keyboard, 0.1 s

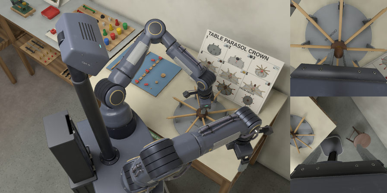R 243 1032 500, 0 100 0, 20 0 -98, 110. L 184 1267 861, 0 100 0, -7 0 100, 26. Base. Camera 1364, -6 80 60, 100 8 0

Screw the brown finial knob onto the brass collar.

L> z15
